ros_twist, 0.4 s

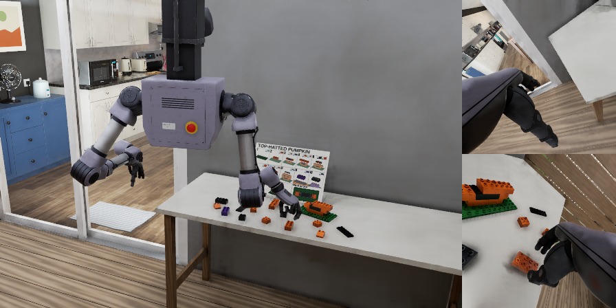R 266 -425 65, 0 0 -100, -15 -99 0, 45, tips 15 17 124, 23 76 126, 5 77 125, -11 40 66, -27 38 59. L 330 352 148, 0 0 -100, -100 0 0, 96, tips 15 12 123, 26 -105 124, 5 -106 125, -16 -106 122, -40 -102 103. Base. Camera -1572 -457 929, 94 16 -30, 18 -98 2

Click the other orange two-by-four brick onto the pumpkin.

right_twist: {linear: {x: 0.000, y: 0.000, z: 0.000}, angular: {x: 0.00, y: 0.00, z: 0.00}}
right_gripper: {position: 0.045}
right_thumb: {thumb_x: 0.000, thumb_y: 0.000, thumb_z: 0.000}
right_index: {index_x: 0.000, index_y: 0.000, index_z: 0.000}
right_middle: {middle_x: 0.000, middle_y: 0.000, middle_z: 0.000}
right_ring: {ring_x: 0.000, ring_y: 0.000, ring_z: 0.000}
right_little: {little_x: 0.000, little_y: 0.000, little_z: 0.000}
left_twist: {linear: {x: 0.000, y: 0.000, z: 0.000}, angular: {x: 0.00, y: 0.00, z: 0.00}}
left_gripper: {position: 0.096}
left_thumb: {thumb_x: 0.000, thumb_y: 0.000, thumb_z: 0.000}
left_index: {index_x: 0.000, index_y: 0.000, index_z: 0.000}
left_middle: {middle_x: 0.000, middle_y: 0.000, middle_z: 0.000}
left_ring: {ring_x: 0.000, ring_y: 0.000, ring_z: 0.000}
left_little: {little_x: 0.000, little_y: 0.000, little_z: 0.000}
cmd_vel: {linear: {x: -0.001, y: -0.005}, angular: {z: 0.000}}
